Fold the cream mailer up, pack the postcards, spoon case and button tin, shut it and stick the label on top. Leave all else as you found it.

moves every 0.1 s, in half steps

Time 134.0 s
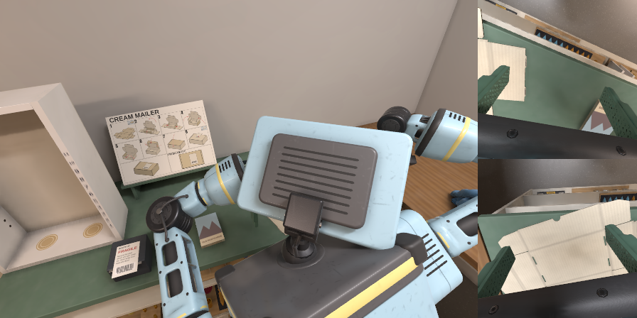C535 R605633391501600501410501457110e658591337 L518646371500600500410500455110e448616349

hold
R500494500e505504506 L500494500
R502480499e511502514 L500478500e506496504
R502464499e516492519 L502462499e511490504
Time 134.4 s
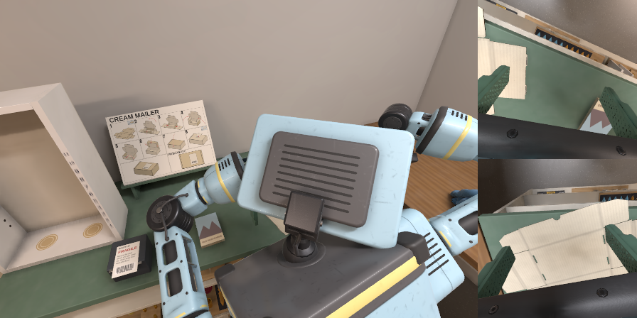C535 R605630391500600501410501457110e659591338 L518642371500600500410500456110e448615349

R500454500e511480519 L502454499e510478502
R498452501500500500500e509476518 L500454500e509472500
R498460501e508478516 L498460501e506474499
R500474500e510484515 L500474500e504482500
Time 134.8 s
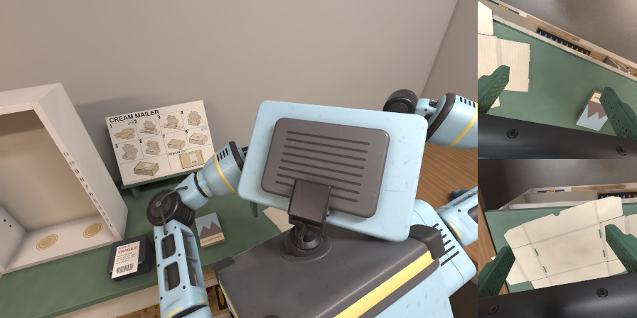C535 R605621391500600501410501457110e661586342 L518634371500600500410500456110e450610349

R500492500e506496513 L500494500e503498501
Re502502508
hold
R500498500
L500498500
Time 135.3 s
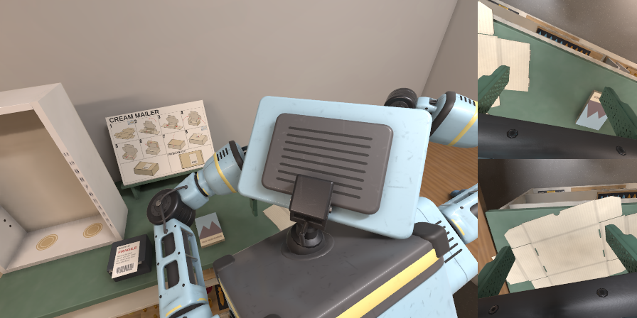C535 R605620391500600501410501457110e662586344 L518633371500600500410500456110e450610350

hold
B500497500
B499494500
B498490501
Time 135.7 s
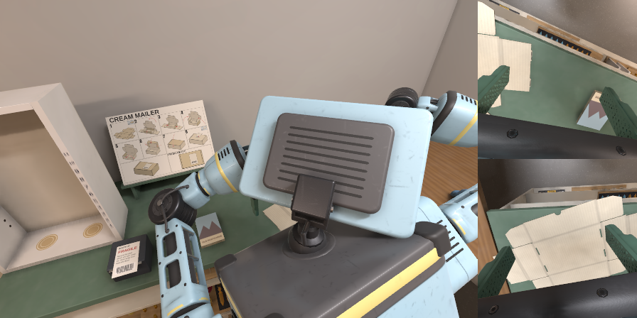C535 R606620392500600501410501456110e663586344 L520633371500600500410500456110e451609350

B497486501
B497483501
B497480501
B496476501
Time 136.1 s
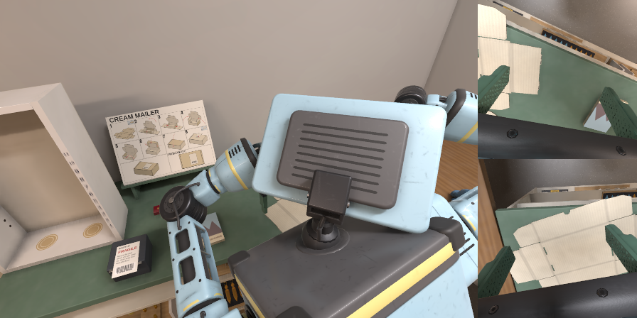C535 R612620394500600501410501456110e670586346 L526633373500600500411500455110e458609352

B496473501
B495471501
B495469501
B494466502
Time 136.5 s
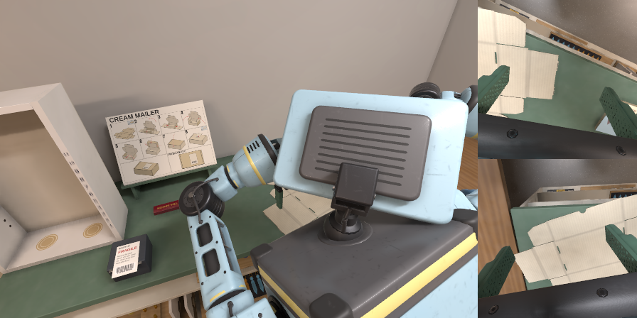C535 R625620398500600501410501456110e681586350 L539633377500600500411500455110e470609355

B494464502
B494463502
B494463501
B494462501
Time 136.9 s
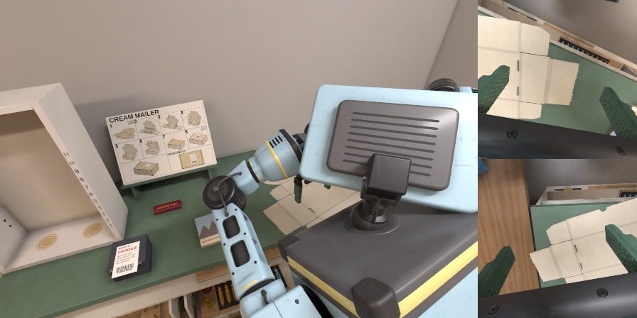C535 R641620403500600501410501455110e696586356 L554633382500600500411500454110e485609359

B494461502
B493461502
B493461502
B494461502
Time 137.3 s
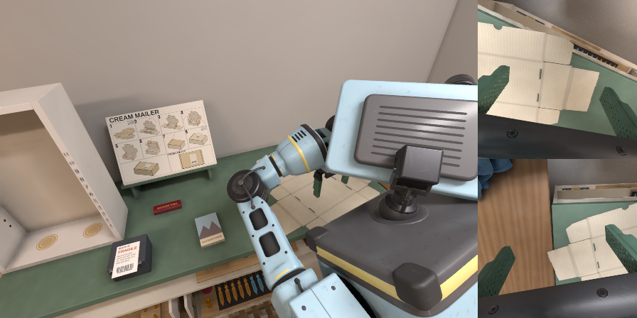C535 R656620409500600501411501455110e712586361 L570633387500600500411500454110e501609364

B494462502
B494464501
B494465501
B495467502
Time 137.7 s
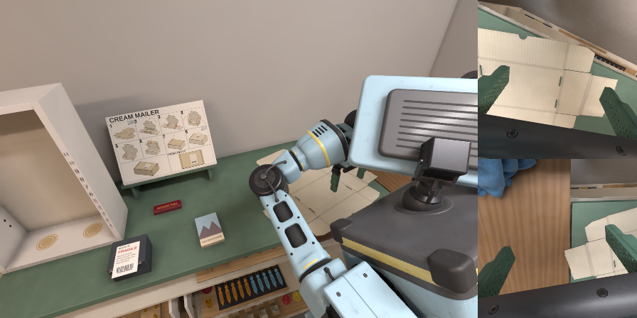C535 R671620414500600501411501455110e727586367 L585633391500600500411500454110e516609368

B495470502
B495473501
R497500499 B496475501
B497478501
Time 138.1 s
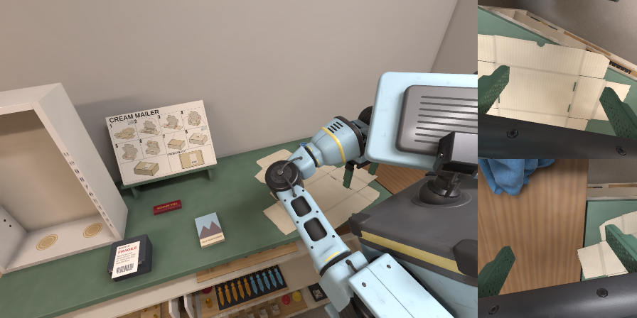C535 R682620418500600501411501454110e739586371 L596633395500600500412500453110e527609372

B497481501
B497485501
B498488501
B499492500
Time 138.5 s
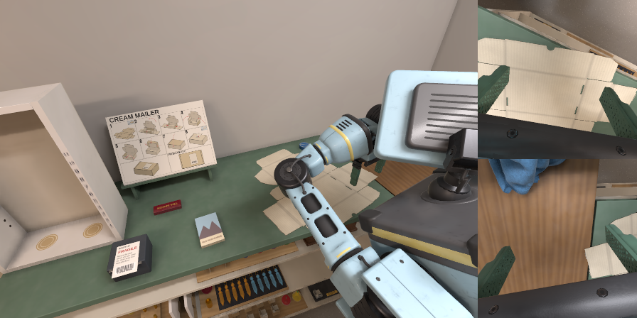C535 R687620420500600501411501454110e745586374 L601633397500600500412500453110e533609374

B499495500
hold
hold
hold
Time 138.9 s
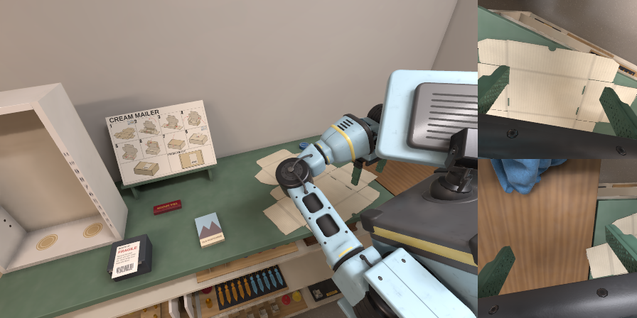C535 R688620420500600501411501454110e746586374 L602633397500600500412500453110e535609374

hold
hold
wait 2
E501500
E514500
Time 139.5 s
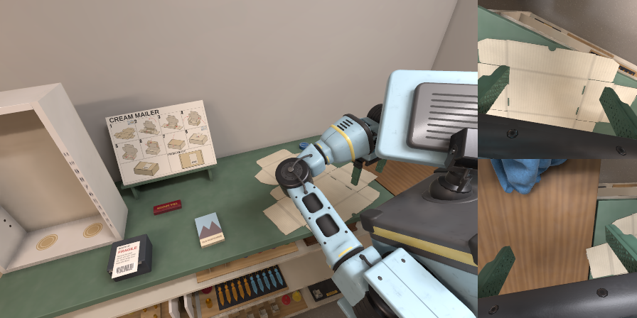C535 R688620420500600501411501454110e746586374 L602633397500600500412500453110e535609374

E541499
E575497
E607496
E631495
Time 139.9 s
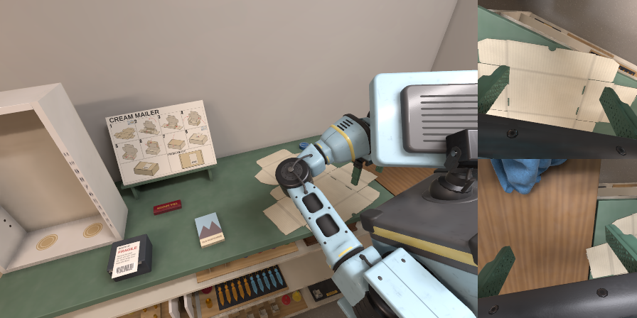C535 R688620420500600501411501454110e746586374 L602633397500600500412500453110e535609374

E641495
E637495
E620496
E591497
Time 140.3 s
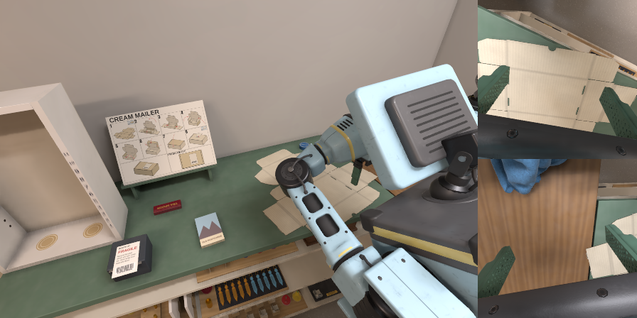C535 R688620420500600501411501454110e746586374 L602633397500600500412500453110e535609374

E555498
hold
hold
hold
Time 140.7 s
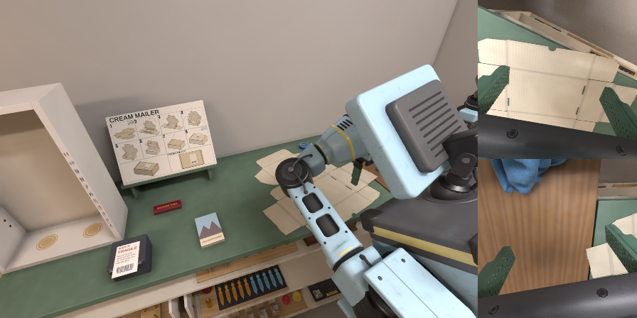C535 R688620420500600501411501454110e746586374 L602633397500600500412500453110e535609374

hold
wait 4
R501502506499502504500
R502506511499504509500
R503512517497504510500
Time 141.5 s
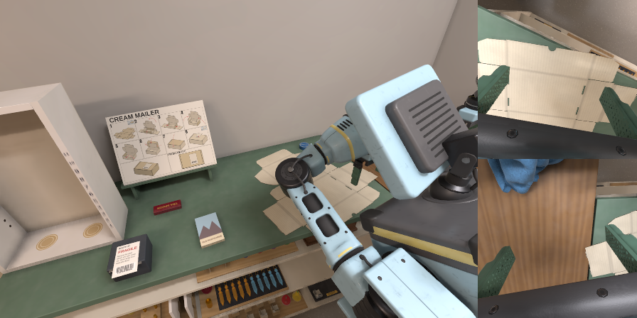C535 R688620421498600501411499455110e747588375 L602633397500600500412500453110e535609374

R502514521498504513500e513536516
R501518526496506517500e515548523
R500522532493508520500e513552526
R495528538494508523500e511556530
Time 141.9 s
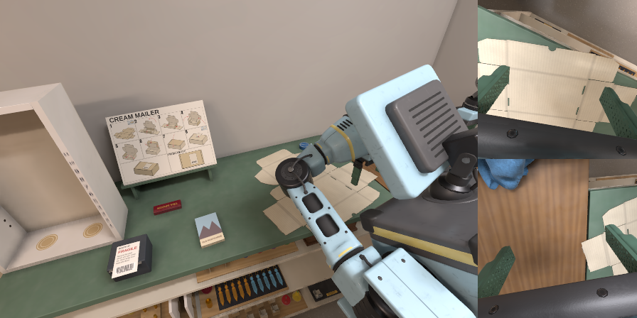C535 R689624427485599498410485459110e750597379 L602633397500600500412500453110e535609374

R490534542494506523500e508562537
R483538544492506521500e502566546
R475542549489506522500e495570553
R464546551488504521500e486566558
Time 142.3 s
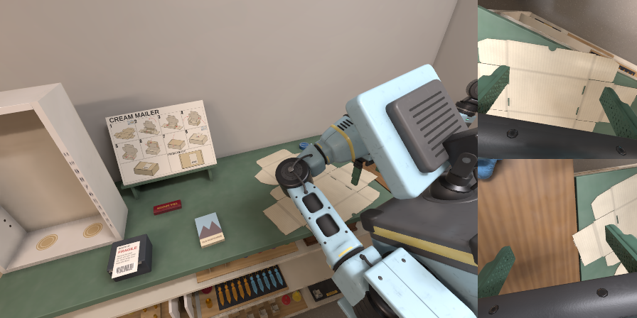C535 R685632436468594493412467465110e751611388 L602633397500600500412500453110e535609374

R453550552486500520500e478566565
R441550552488498516500
R428550550488498514500e456556572 Le501500498
R418550547489496509500
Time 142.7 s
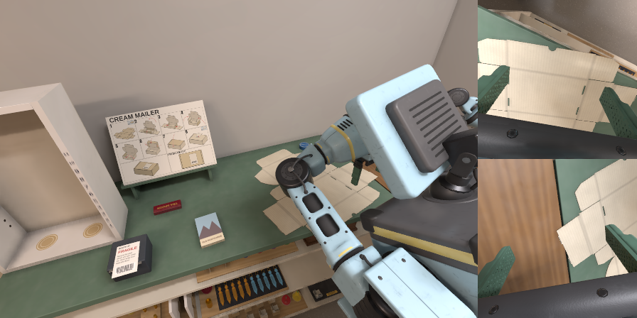C535 R675641446457589485417455468110e744624403 L602633397500600500412500453110e535609374

R408544543491494506500e440534575
R400542537493492500500e431514573
R391534536495490497500e418500577
R392528529499488492500e413496571
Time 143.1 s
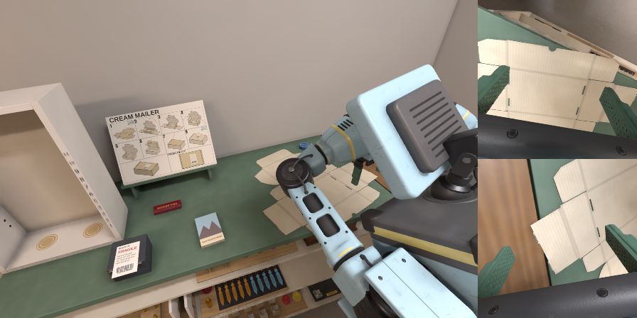C535 R653652456456586475420450467110e728630420 L602633397500600500412500453110e535610374

R399526521501490488500e416486560
R404520518505490486500e413480554
R410516517509490484500e418470543
R418512515513492482500e417464537
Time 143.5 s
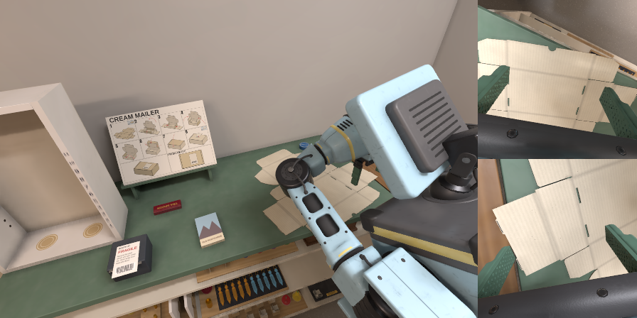C535 R631657461468591474418459459110e709626432 L602633397500600500412500453110e535610374

R428506515516494482500e424460527
R436502514516494482500e430460519
R444498514517494483500e434458514
R455498515517496483500e441462510
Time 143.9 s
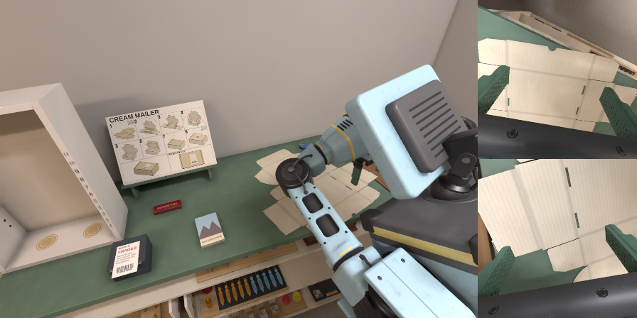C535 R617658464482597483416476452110e693617437 L602633397500600500412500453110e535610374

R464494513516498484500e449462503
R469492512515498486500e456466500
R476494513513498489500e464474499
R483492510512498494500e474476499
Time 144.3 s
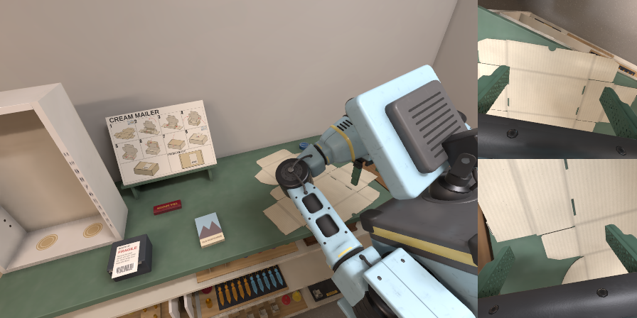C535 R611656466492599492415489448110e683610437 L602633397500600500412500453110e535610374

R490494507509500494500e481484499
R493496503e486488500
R496498502
hold
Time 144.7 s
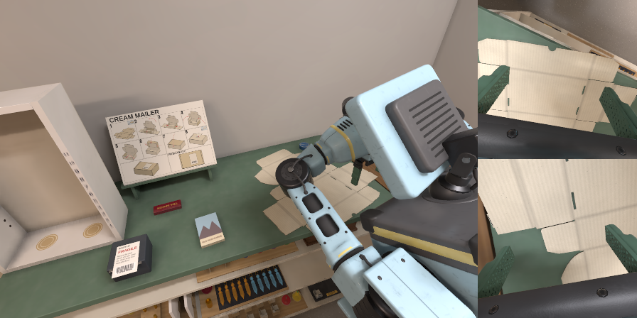C535 R609655468496600497415495448110e680607437 L602633397500600500412500453110e535610374

hold
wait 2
L501500498498500499500
L505502496498498496500e497494498
L511504495496496495500e498498499
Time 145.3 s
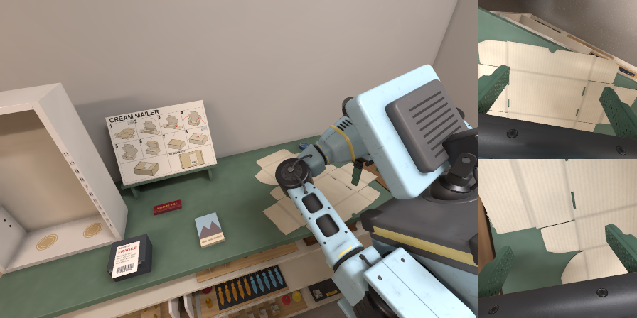C535 R609655468495600497415494448110e680607437 L603633397502600499412501452110e534609374

L515504493494496491500e500500500
L519504491491494489500e498498499
L521502488490490486500e492498497
L528504485487488484500e492502497
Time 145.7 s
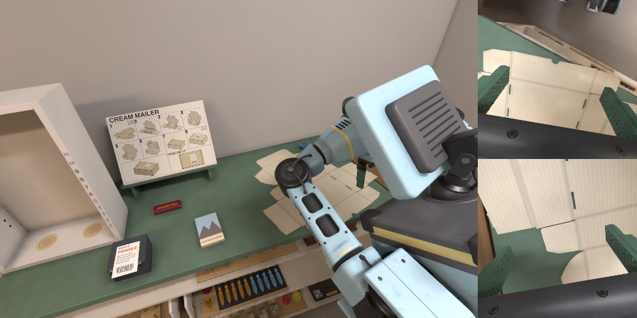C535 R609655468495600497415494448110e680607437 L606634395508600494414504449110e534609374

L532504483484488481500e492502497
L534502483481486479500e492502497
R500496500 L538494481479482478500e491498496
L541494480476478475500e492500497
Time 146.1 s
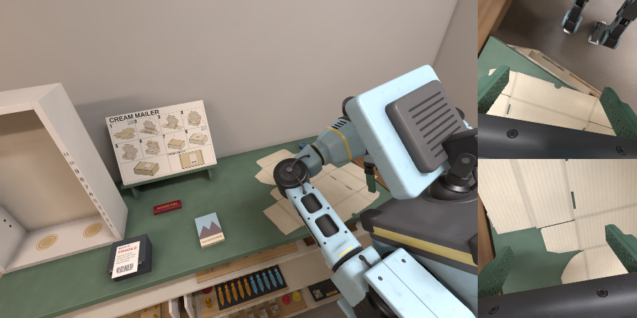C535 R609655468495600497415494448110e680607437 L614634391525595482422509438110e532609373

L546488481472476473500e489498495
L547484482470472474500e491500496
L549476483465468473500e491500496
L550468489462466471500e485504494
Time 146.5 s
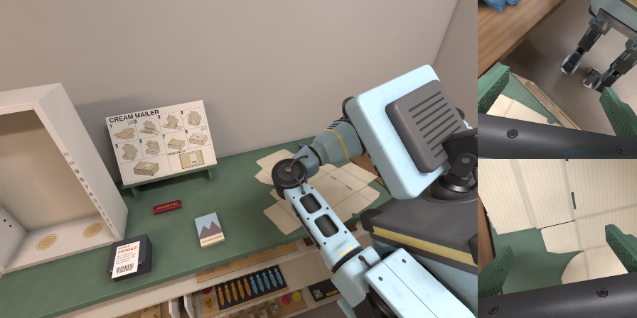C535 R609655468495600497415494448110e680607437 L622631387545585471436507424110e531609372

Re498494499 L550462496458462470500e486502495
L548456505453460469500e487500494
L546452515450456470500e483506493
Re500502500 L540442526445454471500e483504496
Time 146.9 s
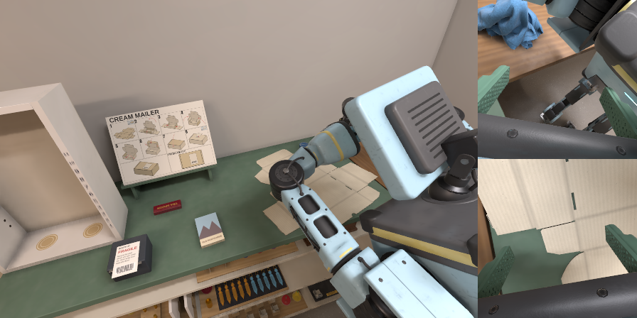C535 R609655468496600497415494448110e680607437 L634621388574557464464487407110e528609371

L529438525435454474500e480504491
Re500502500 L518436523422454479500e480504491
L510426524411456481500e476504488
Re499506502 L503430534405460482500e479506488
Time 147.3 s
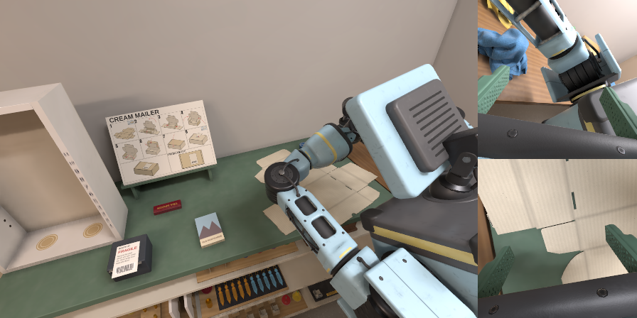C535 R609656468496600497415494448110e680606437 L639607393592524469489440421110e524610369

L496430547401462481500e479502488
Re500506500 L488440558396464480500e478506489
L480442567395466479500e479502488
Re500498500 L471454575390468476500e478506487
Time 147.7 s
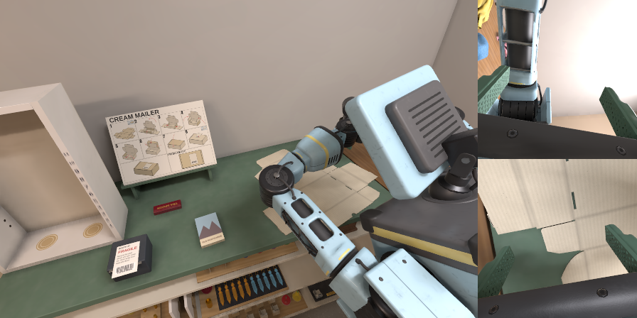C535 R609655468495600497415494448110e680607437 L637593405599494489492402483110e520610367

L464466582388470475500e478508487
Re500502500 L456482589385472472500e478508487
L451492590383474468500
L444508590382476466500
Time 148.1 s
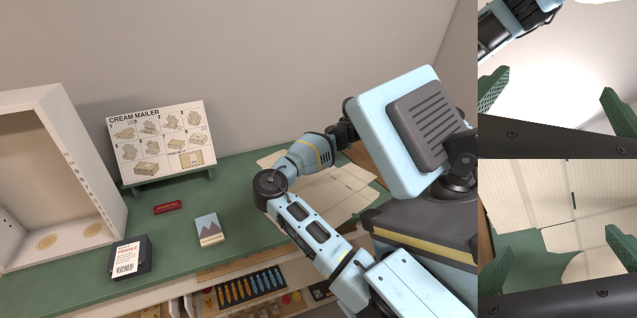C535 R609655468495600497415494448110e680607437 L628588424595479522469425558110e515611364

L440524585382478463500
L436540580384478459500
L437554571387476459500
L436568560386476456500
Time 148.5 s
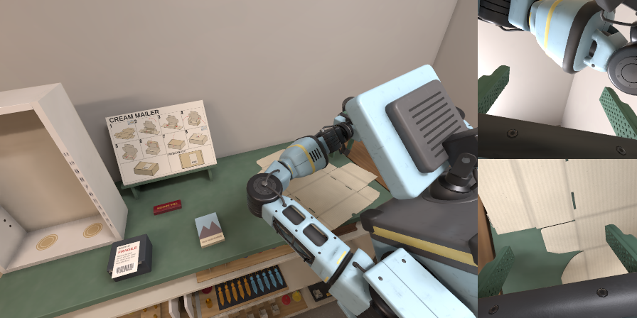C535 R609655468495600497415494448110e680607437 L614596441583487554446505584110e511611360

L436576548388476455500
L437584536395472458500e482506484
L432586537419466479500e485506490
Re500500500 L421588542443464508500e493498493
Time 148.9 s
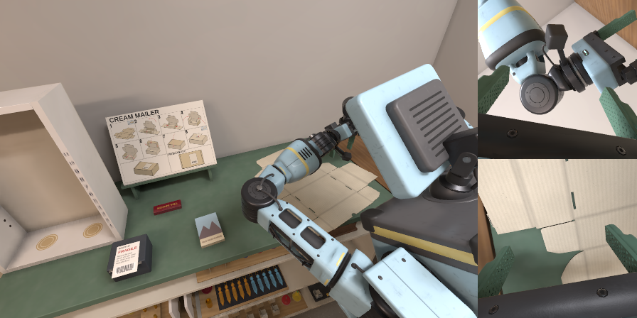C535 R609655468495600497415494448110e680607437 L601613450569513571444571542110e507612357

Re500502500 L413586539455468525500e498492496
L413582526460472528500e500490497
L413576512461474527500e496494495
L417570500460476525500e498494496
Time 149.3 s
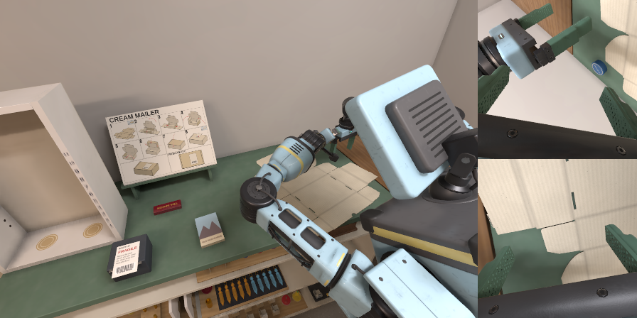C535 R609655468495600497415494448110e680607437 L585629456551544574427568510110e506611356

L419568489458478524500e501490498
L423562480459482523500e500492497
L429554472460484518500e500492497
L435544464461486517500e502494501
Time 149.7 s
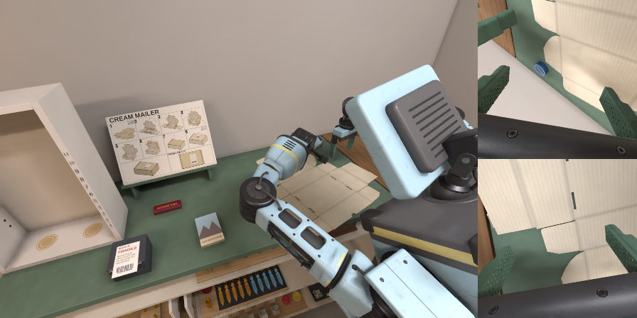C535 R609655468495600497415494448110e680607437 L566644453529574561417551477110e506610356

L440538460463488518500e502496501
L447534457464490516500
L452528456466492513500
L455522456467494511500
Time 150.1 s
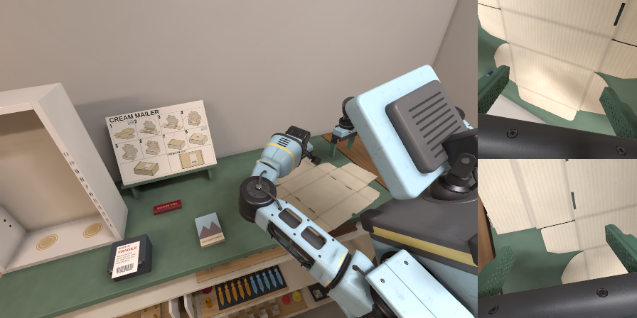C535 R609655468495600497415494448110e680607437 L555651445516589543415535461110e506609355

L460518457469494510500
L466512458473496508500
L471508462474496506500
L474506464477498505500
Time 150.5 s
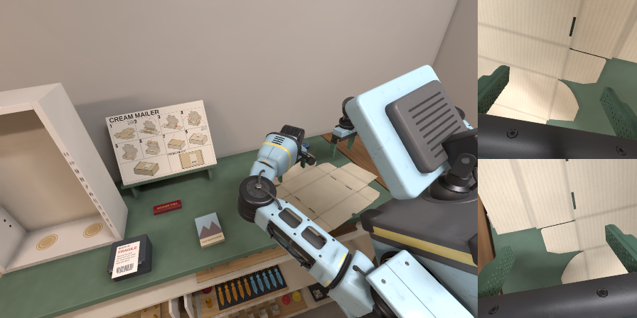C535 R609655468495600497415494448110e680607437 L546655435509597521415519451110e505608355

L477504467479498505500
L481502472482498504500
L486500475485498504500
L488500479488500504500
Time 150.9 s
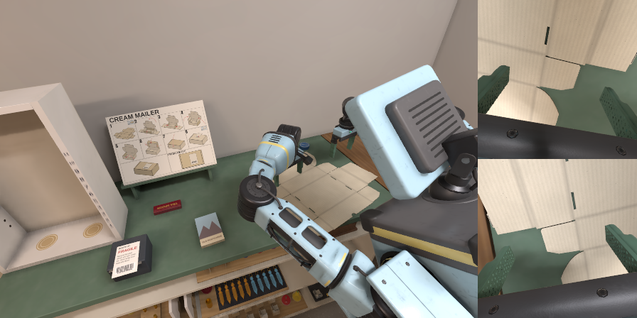C535 R609655468495600497415494448110e680607437 L542655428505600508415509448110e505607354

L492500484492500501500
L493500490493500500500
L496500495
hold
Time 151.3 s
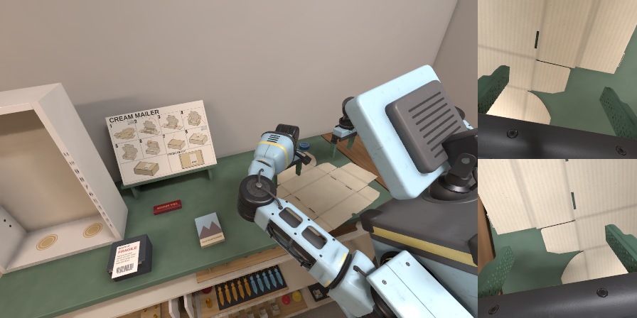C535 R609655468495600497415494448110e680607437 L540655426505600503415506448110e505607354

hold
L500500500
hold
R499504502 L499504502
R490520507 L495520511499500502500
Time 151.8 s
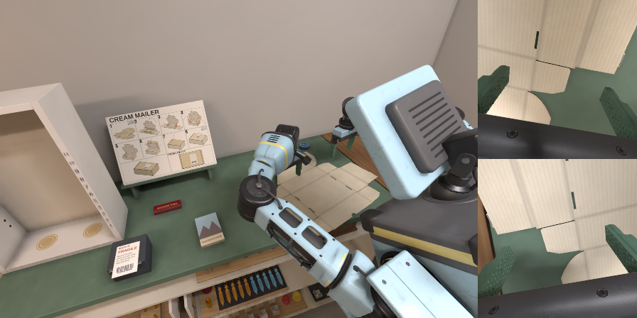C535 R608656468495600497415494448110e680607437 L540656426505600503415506448110e505607354

R481540516 L494540523
R474566523 L491564533
R470582525 L488582538
R474588523 L488588534
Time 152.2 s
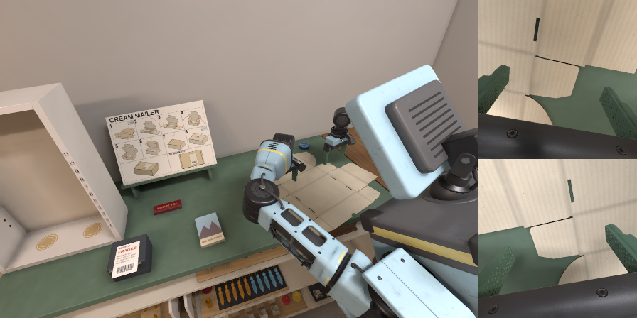C535 R603671473496600496415494448110e674614438 L538671433504600502415505448110e508614359

R480580518 L493582524
R490550507 L498550513
R496518502
L500498500
